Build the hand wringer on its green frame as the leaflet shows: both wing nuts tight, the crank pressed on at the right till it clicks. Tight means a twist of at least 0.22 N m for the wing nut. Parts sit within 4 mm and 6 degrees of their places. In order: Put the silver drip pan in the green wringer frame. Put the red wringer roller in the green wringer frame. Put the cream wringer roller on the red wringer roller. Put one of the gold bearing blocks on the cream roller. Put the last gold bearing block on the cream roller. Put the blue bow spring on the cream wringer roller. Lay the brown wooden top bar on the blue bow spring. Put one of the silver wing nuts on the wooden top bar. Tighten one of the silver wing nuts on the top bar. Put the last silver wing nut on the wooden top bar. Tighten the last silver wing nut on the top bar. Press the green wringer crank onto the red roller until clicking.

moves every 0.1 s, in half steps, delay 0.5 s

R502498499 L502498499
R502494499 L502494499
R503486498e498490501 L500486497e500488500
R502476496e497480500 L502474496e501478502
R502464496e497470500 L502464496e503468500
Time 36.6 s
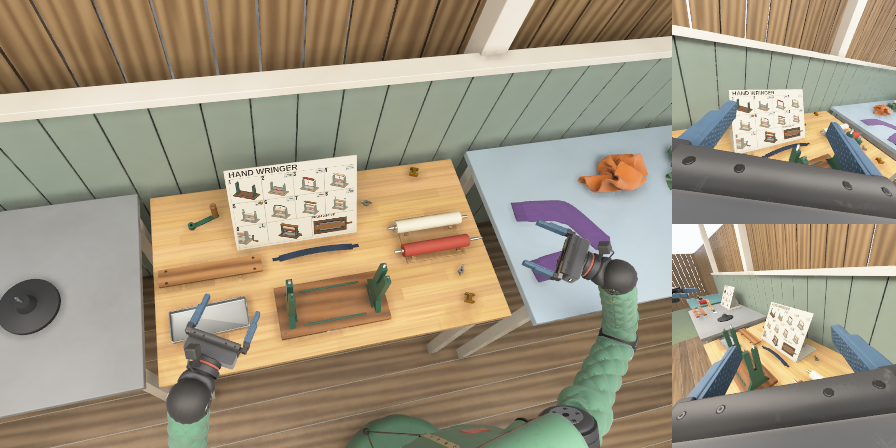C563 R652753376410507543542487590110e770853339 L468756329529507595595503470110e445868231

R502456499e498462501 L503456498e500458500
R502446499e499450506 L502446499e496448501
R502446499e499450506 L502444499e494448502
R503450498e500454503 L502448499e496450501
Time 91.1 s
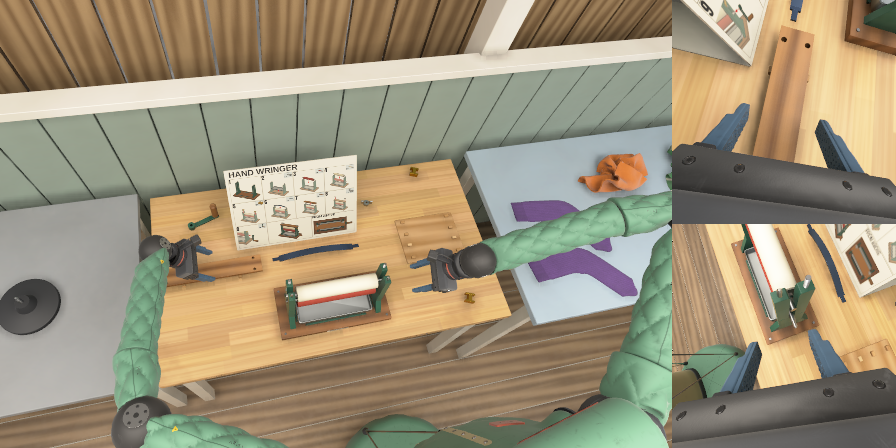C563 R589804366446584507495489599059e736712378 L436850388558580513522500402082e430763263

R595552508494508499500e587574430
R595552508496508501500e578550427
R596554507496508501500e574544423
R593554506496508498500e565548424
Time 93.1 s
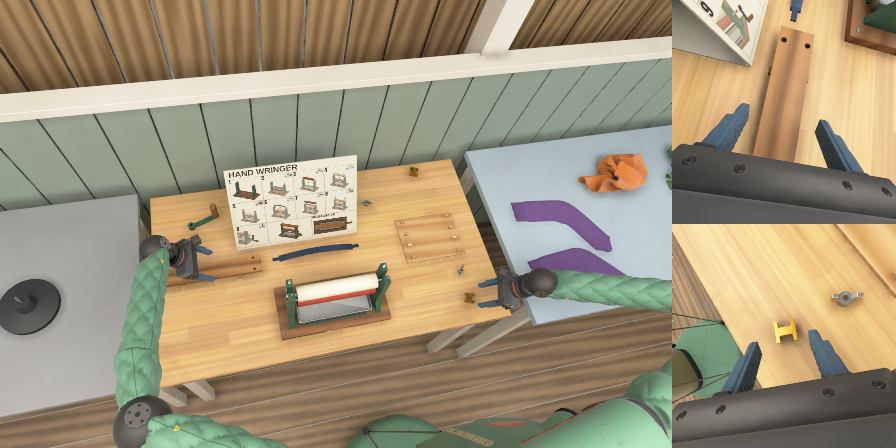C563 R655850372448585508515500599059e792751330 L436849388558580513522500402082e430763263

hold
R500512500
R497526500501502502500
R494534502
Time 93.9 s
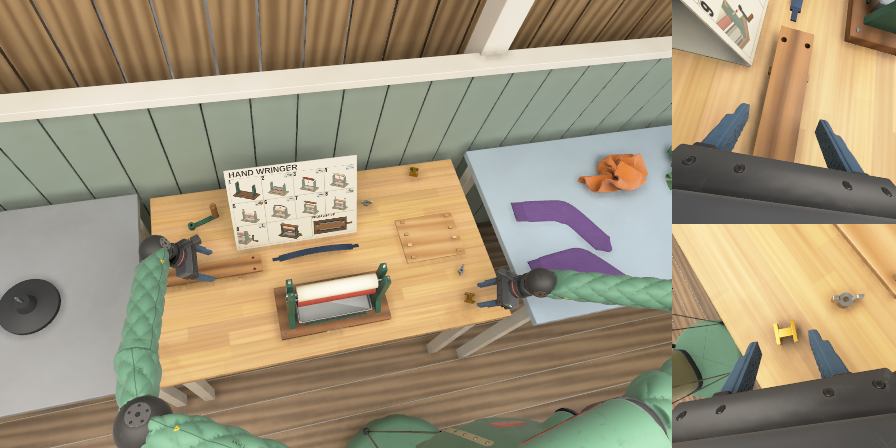C563 R655851372448585508515500599059e792751331 L436849388558580513522500402082e430763264

hold
hold
R502498499500500500460
R502500499500500500460
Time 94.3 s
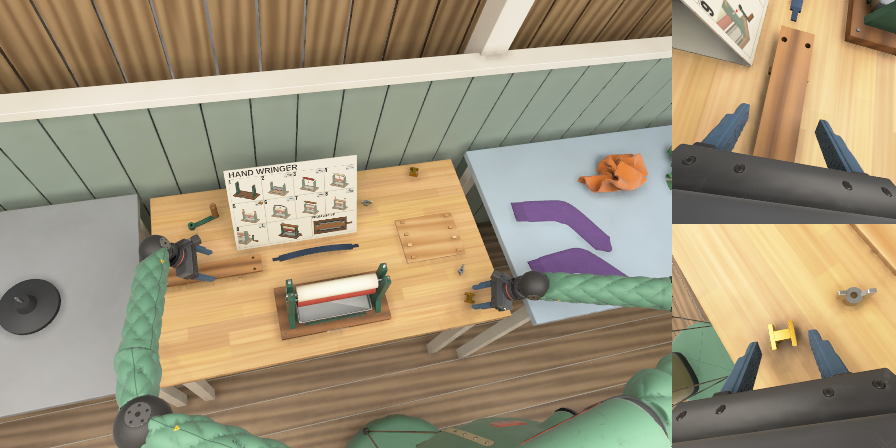C563 R653859373448585508516500599059e789753335 L436850388558580513522500402082e430763264

R502500499500500500460
R500498497500500500463
hold
hold
hold
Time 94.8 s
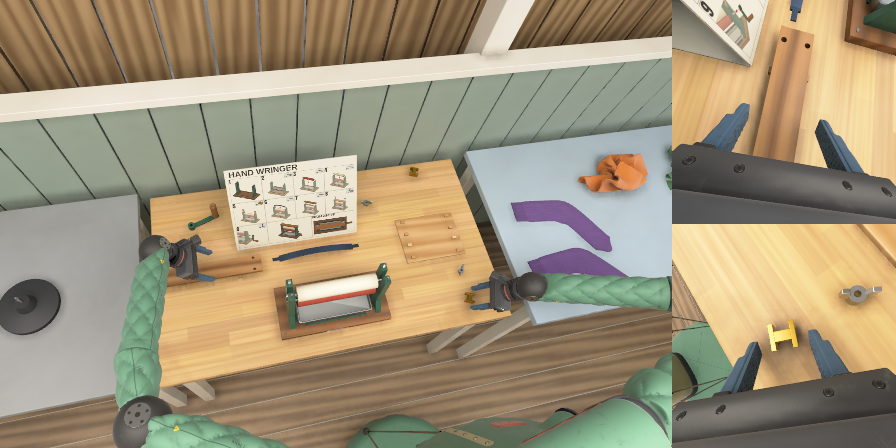C563 R653860373448585509516500599059e788754335 L436849388558580513522500402082e430763263

hold
R499474498500502500500
R494450499500504500500e498482504
R478434497499510498500
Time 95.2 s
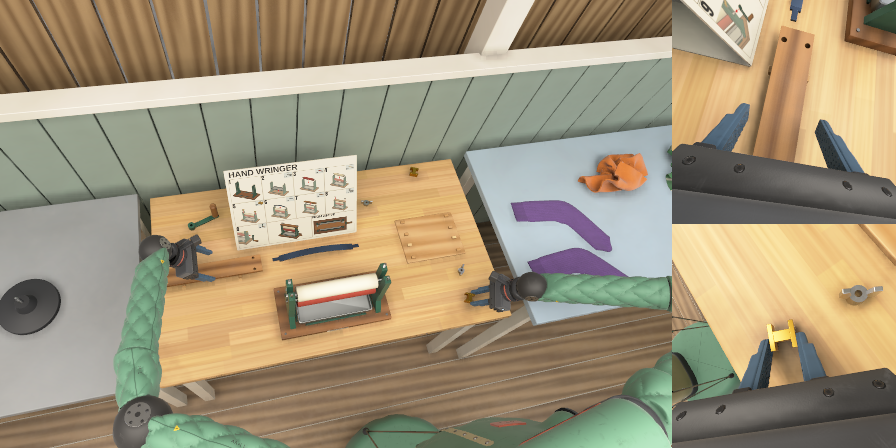C563 R653860373448585508516500599030e788754336 L436850388558580513522500402082e430763263

R459428496499516496500
R436428496498524494500
R422432497496530495500
R412434497496534495500e425496593
R412434494499536496500e412490598
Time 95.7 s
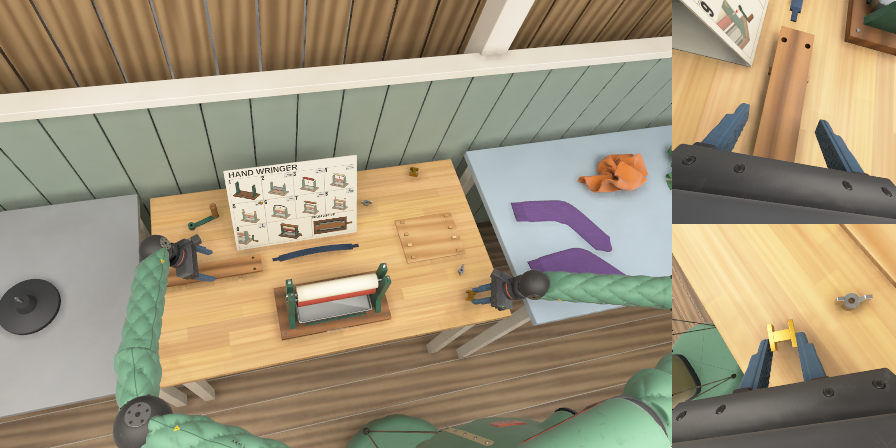C563 R651853373448585510519500598030e789752335 L436850388558580513522500402082e430763263

R411432493499538496500
R414432493500536497500
R414434493502536499500e387490592
R412432494502536499500e373482591
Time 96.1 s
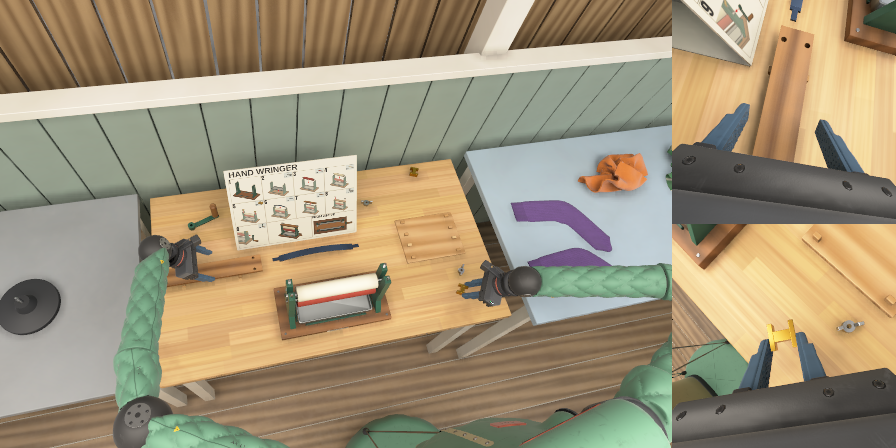C563 R637839372454587517537501593030e782751344 L436850388558580513522500402082e430763263

R412432494502536499500e366476586
R414434493503536500500e368478574
R414432493504536502500e363474565 Le506508518
R415434495504536502500e362470556
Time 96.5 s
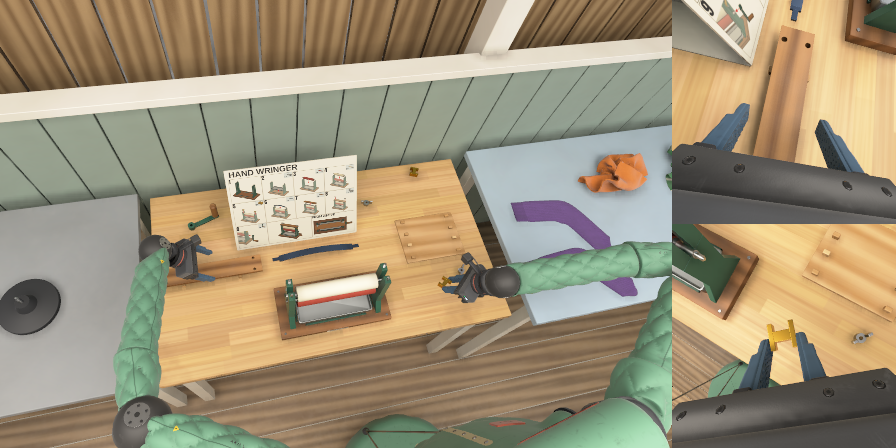C563 R618825372463589528561500579030e764749364 L436850388558580513522500402082e430763263

R415432495504536502500e363470548
R414430493505536504500e360472538
R414432493506536505500e360472528
R417440494508534504500e363470520
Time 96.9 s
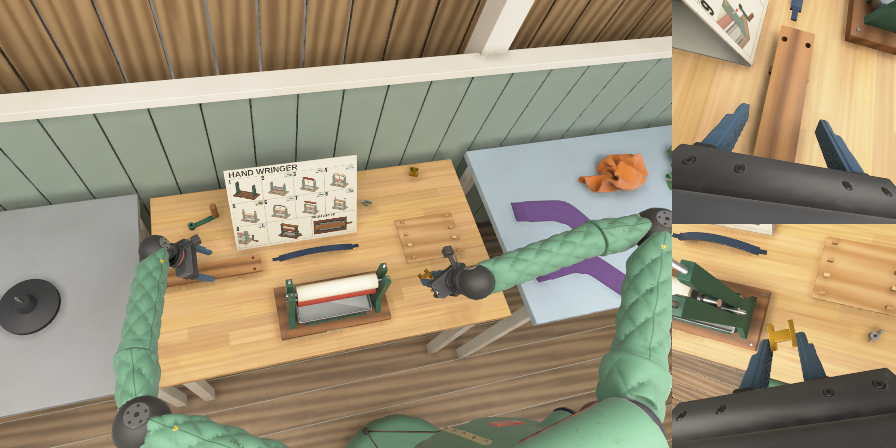C563 R598811371473589538580499560030e737744382 L436850388558580513522500402082e430763263

R444482496505524504500
R475532497502512503500
R494550499501504502500
R502544499
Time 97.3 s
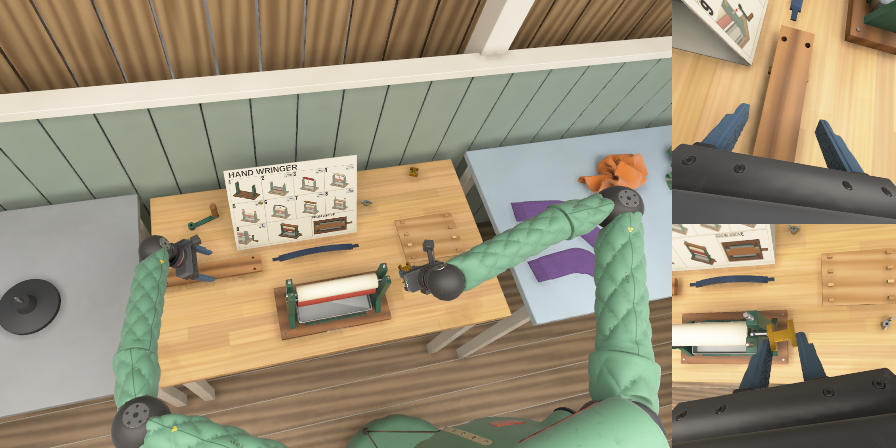C563 R579797370483587547593499536030e708737393 L436850388558580513522500402082e430763263

R503524498
hold
R500498497
hold
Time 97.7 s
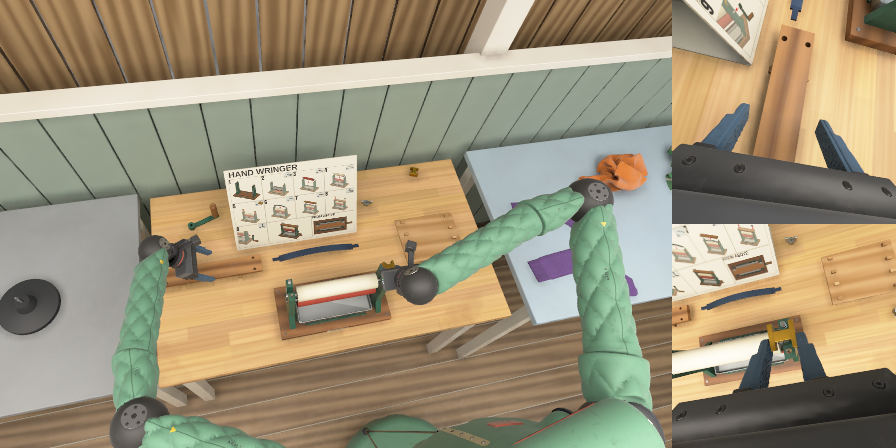C563 R568797370489585551598500522030e688735396 L435850388558580513522500402082e429763263

R503498498
R504506499504500502500
R504514499e496510501
R504516499504500502500e493510501 Le507506522
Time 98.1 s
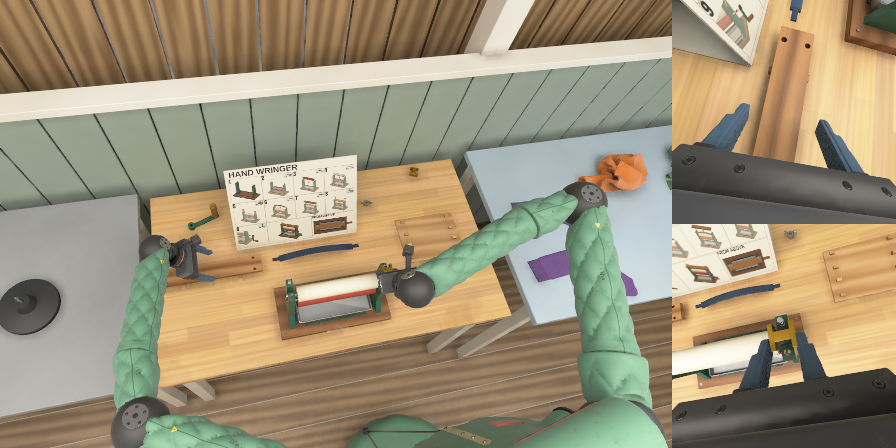C563 R568802370489585551598500522030e687739396 L436850388558580513522500402082e429763263

R503516498
R503522498
R503532498
R502532499
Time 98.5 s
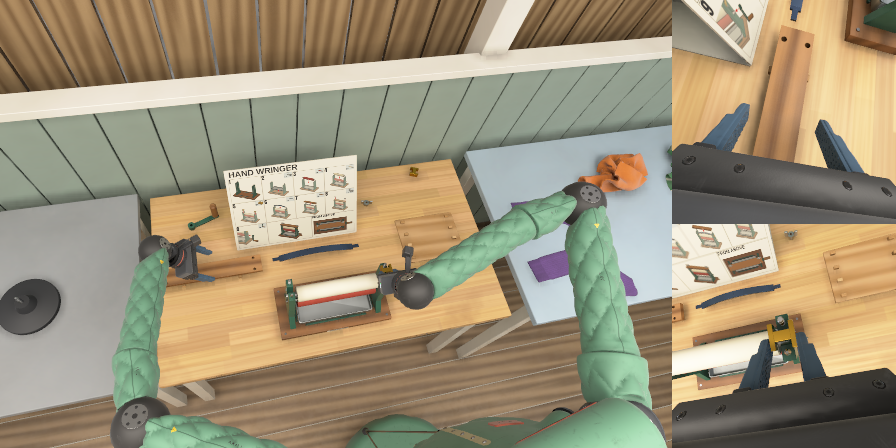C563 R568803370488584553598500522030e687740396 L436850388558580513522500402082e429763263

R502530499
R503524498
R503516498
Re498504501
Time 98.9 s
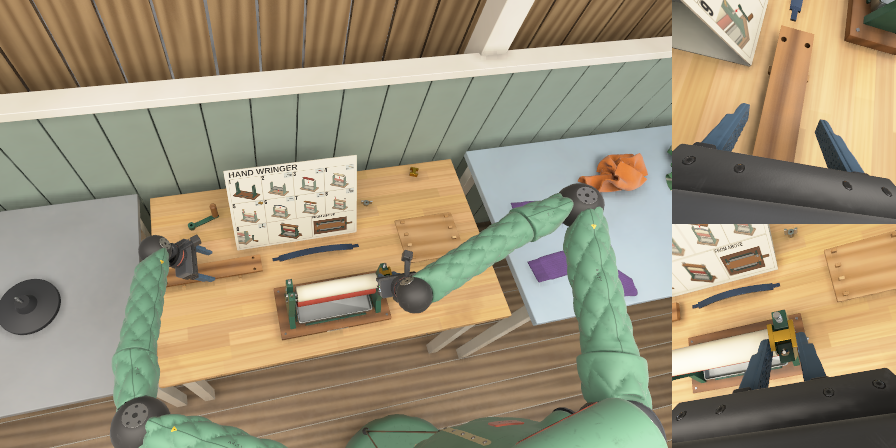C563 R569808370488584554598500522030e686742396 L436850388558580513522500402082e429763263

hold
hold
hold
hold
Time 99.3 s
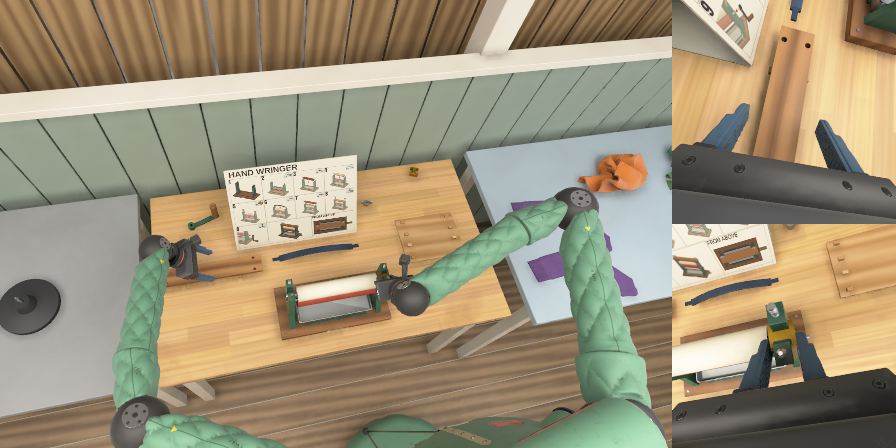C563 R568815370488583554598500522030e686747396 L436850388558580513522500402082e429763263

hold
hold
R504496499
hold
hold
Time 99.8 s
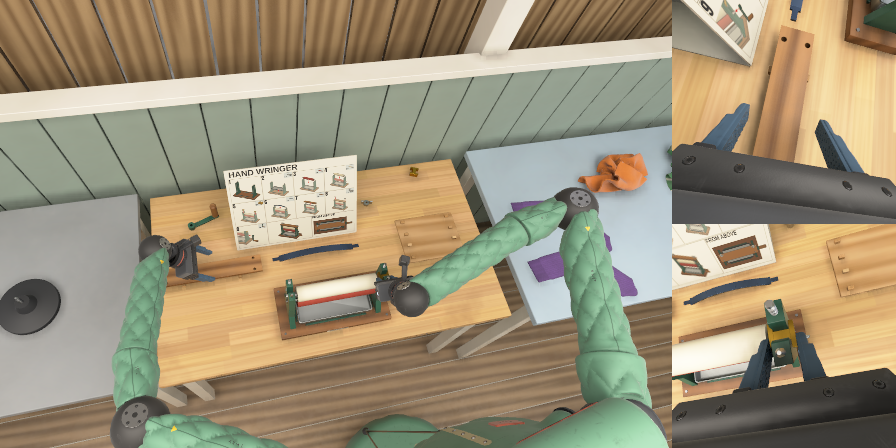C563 R569816370488584554598500522030e686747396 L436850388558580513522500402082e429762263

R503498498500500500511
hold
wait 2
R502494496
R505478486
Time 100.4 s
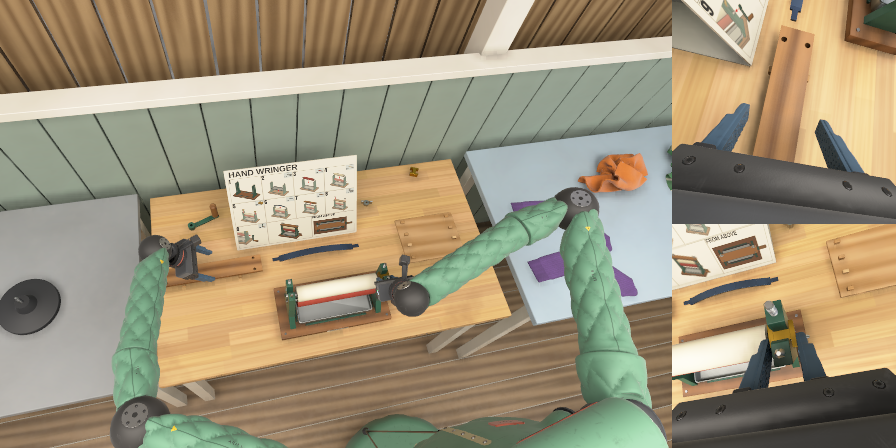C563 R569815370488584554598500522030e686747396 L436850388558580513522500402082e429762263

R508458474500500500517
R510438464e490468500 Le506508521
R513424465500498500500e494456499
R516424498499488498500 Le507514519
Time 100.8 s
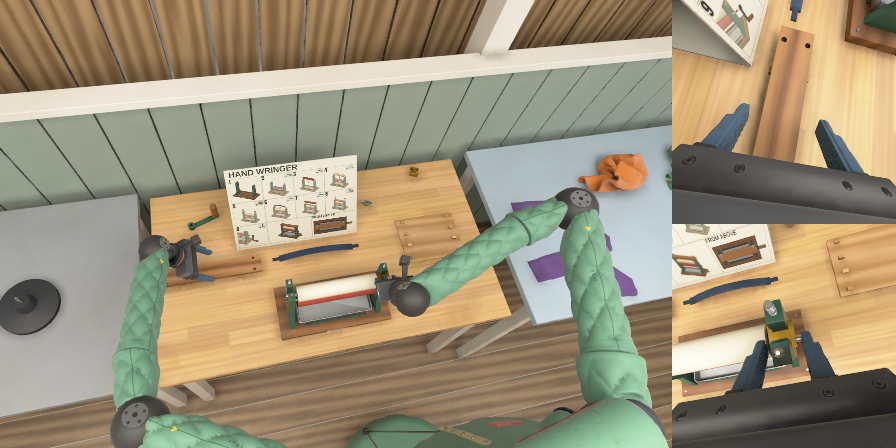C563 R569816370488584553598500522041e686747396 L436850388558580513522500402082e429762263

R522438538496480498500
R530466575494478499500
R536484596497478500500
R538496602497478500500e601506480
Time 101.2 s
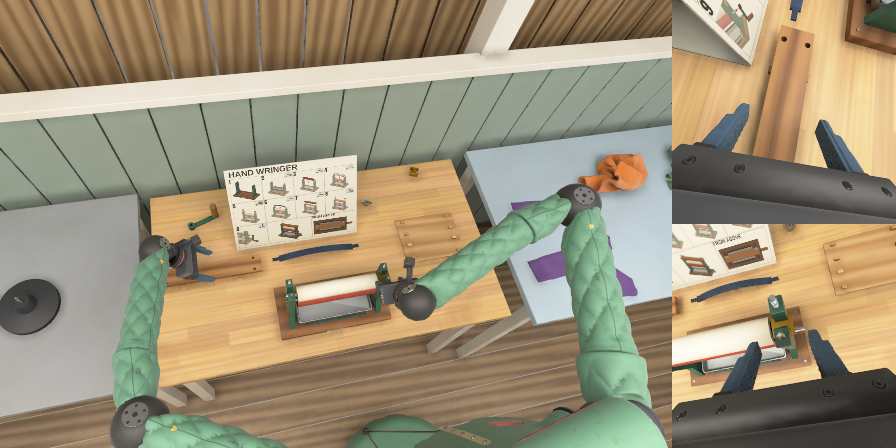C563 R570806364487584553597500522058e685743396 L436850388558580513522500402082e429762263

R538498602497478500500e588504477
R537498603498478501500e587506476
R537500600498478501500e570512476
R540498603498478501500e563512477
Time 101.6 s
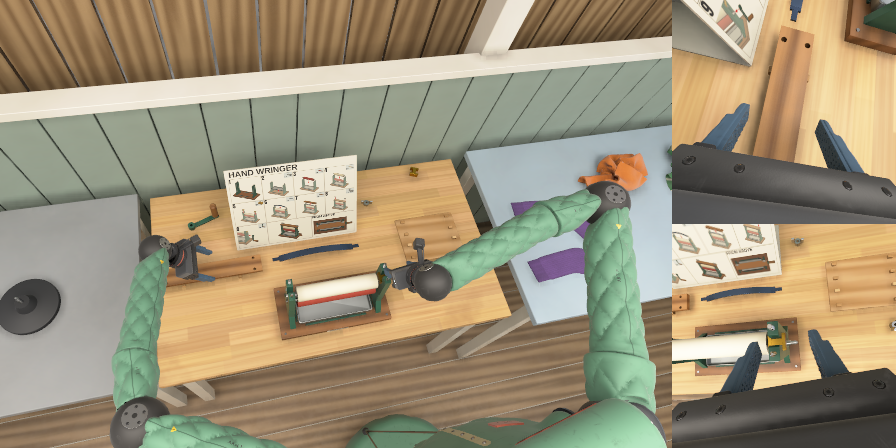C563 R575795374481585549593500536058e699735394 L436849388558580513522500402082e429763263

R541498602498478501500e557512479
R540504601500476500500e542514483
R539506599501476502500e532514486
R536512599500478503500
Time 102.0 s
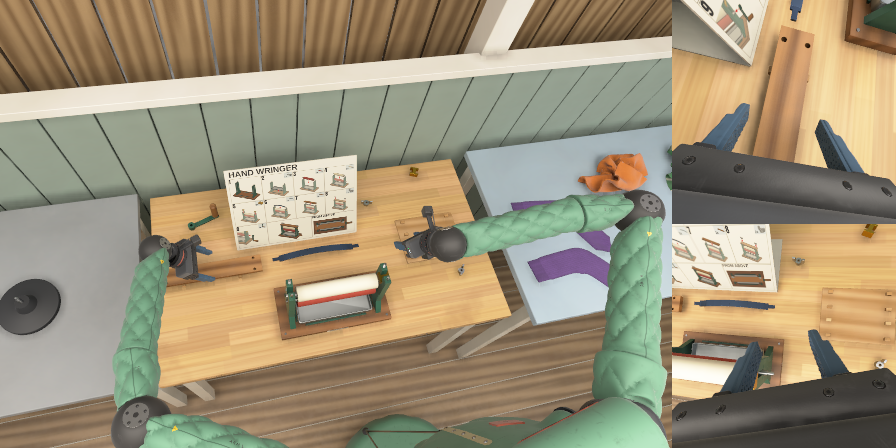C563 R583796396474586544586500551058e719735389 L436850388558580513522500402082e429763263

R537518597500478503500
R536526596502476503500
R537532597502476503500e504530499
R538540595502476503500e494532505
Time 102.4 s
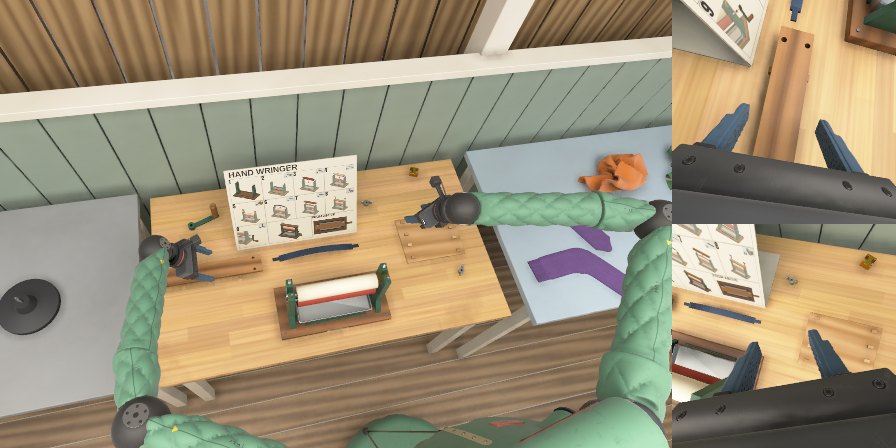C563 R591797419467587538576501565058e733736383 L436850388558580513522500402082e429763263

R535544591502478503500e488532507
R534554587502478503500
R529554584504478505500
R531562582504478505500
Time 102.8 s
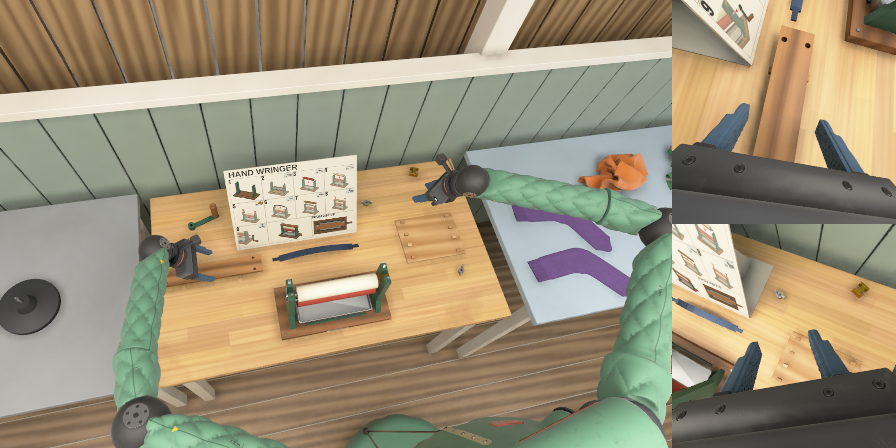C563 R599802440459586531564502577058e740741380 L436850388558580513522500402082e429763263

R532564577504478505500
R532568577504478505500
R529570576504478505500
R527568575505480506500
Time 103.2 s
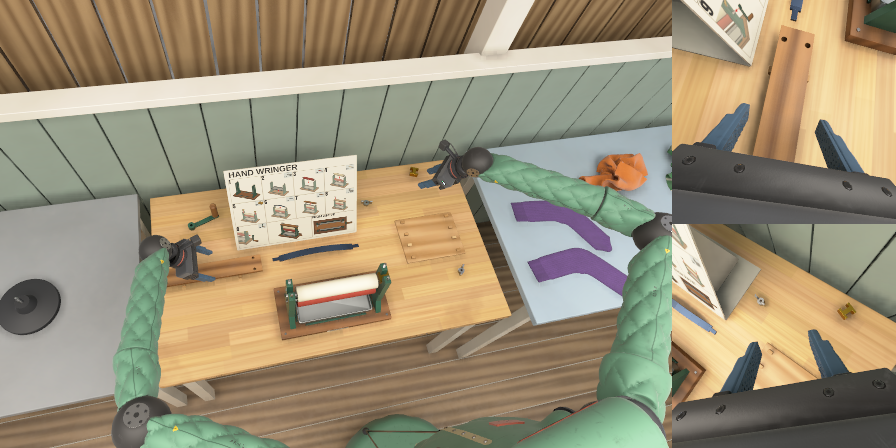C563 R606813460453585524550503587058e740747380 L436850388558580513522500402082e429763263

R529568574505480506500
R524568567504482505500
R514566555504484505500
R503558533
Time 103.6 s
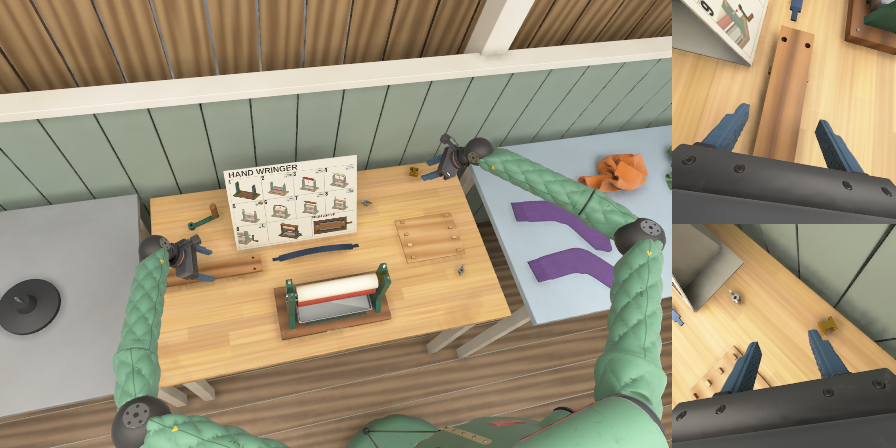C563 R612827477446583517534502594058e735758382 L436850388558580513522500402082e429763263

R496542511503498500500
R496520501
R499502498
hold
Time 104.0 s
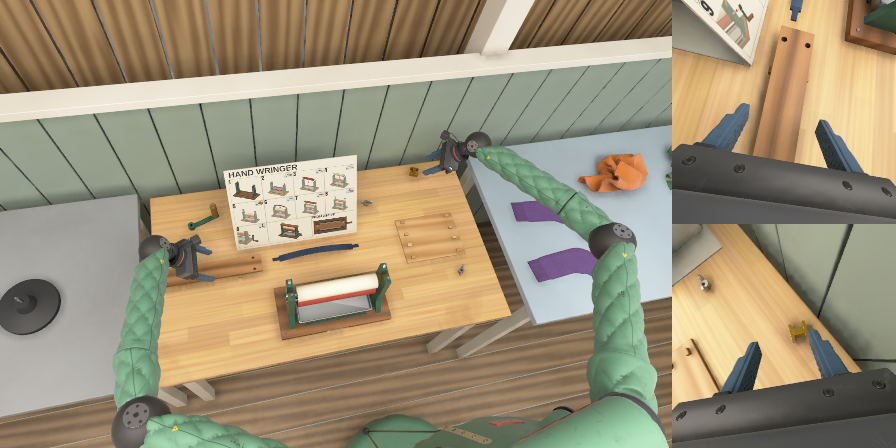C563 R617842493441580511520501598058e725771385 L436850388558580513522500402082e429763263

hold
R497512502500498500500
R494526505500496500500
R490532503
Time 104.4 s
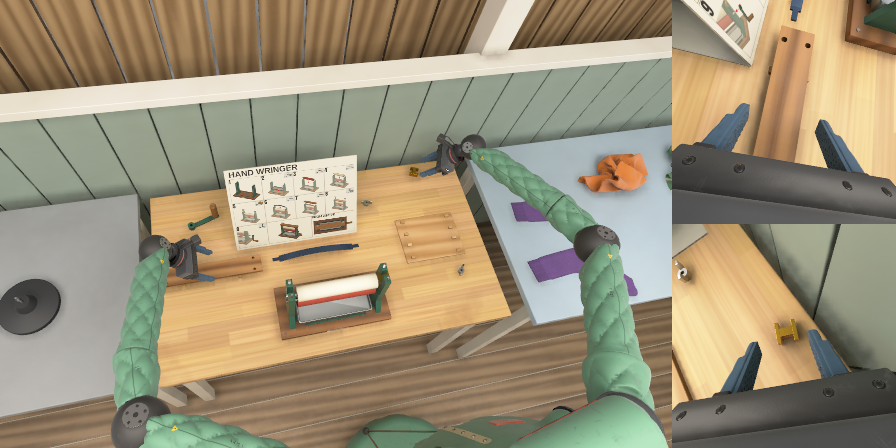C563 R617851496440579510518500598058e718778386 L436850388558580513522500402082e429763262

R491530502
R492524499
R497516500
R499508498
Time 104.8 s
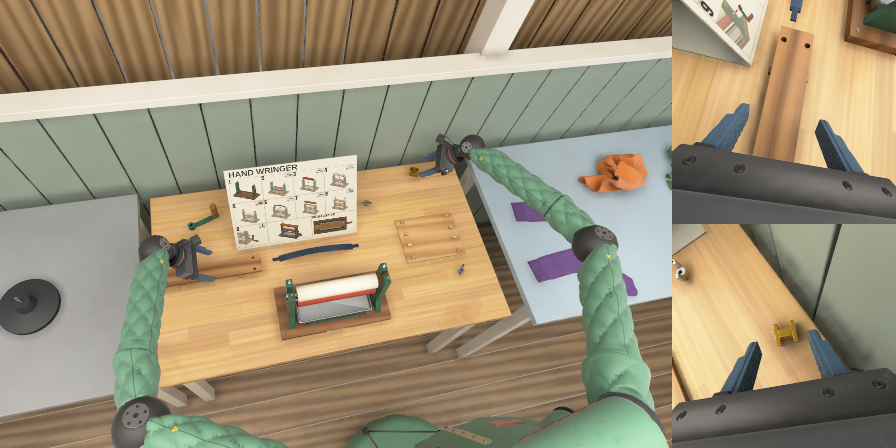C563 R616853497440579510517500599058e717779386 L436849388558580513522500402082e429763262

hold
hold
R503496498501500502460
R503496498501500502460
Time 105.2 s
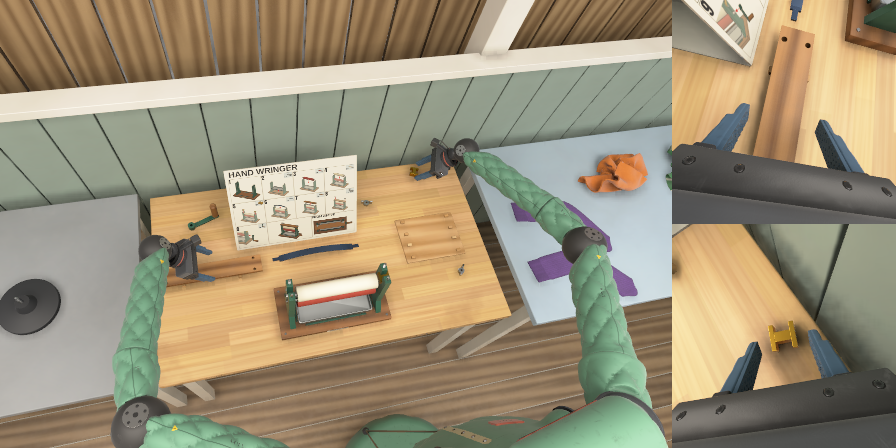C563 R614859497440580509516501599058e712783386 L436850388558580513522500402082e429763262

R503498498500500500460
R502496499500500500463
R502496499
hold
hold
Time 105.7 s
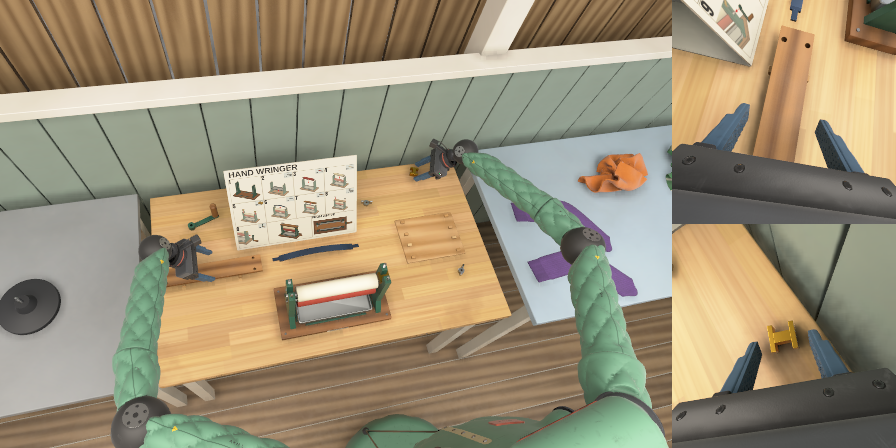C563 R613860497440579510516500599058e711783386 L436850388558580513522500402082e429763262

hold
R501474494e479490509
R495452491500502500500
R486438478499504498500
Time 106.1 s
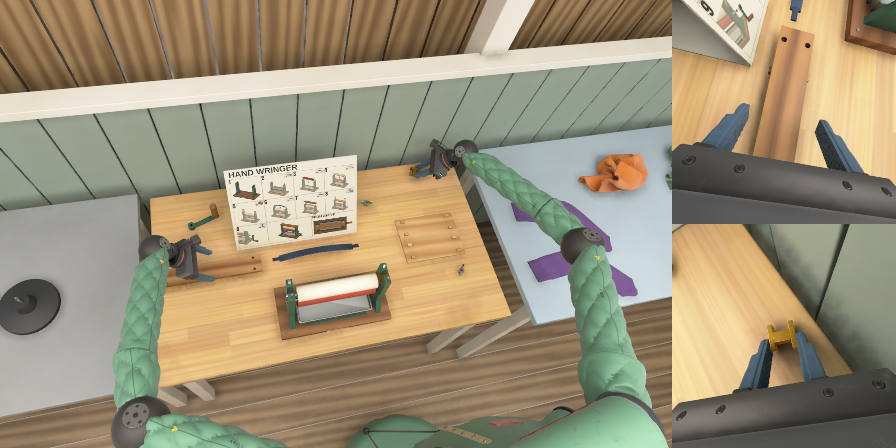C563 R614860497440579510516500599030e711784386 L436850388558580513522500402082e429763262

R473438458499508498500
R456444440499512498500
R448458429498516497500
R439462421496518495500
R440462420498518497500
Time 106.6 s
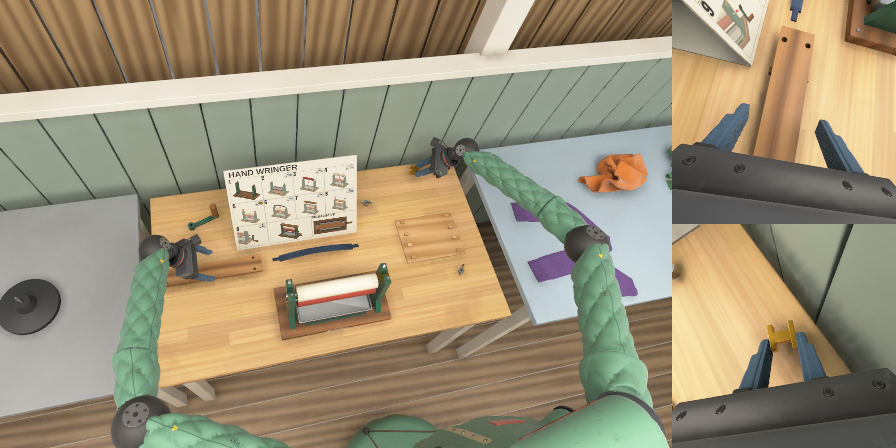C563 R613856497440579510517500599030e713780387 L436850388558580513522500402082e429763263

R439462418498518497500
R439464418498518497500
R439462418498518497500
R441462417499518498500e467466516
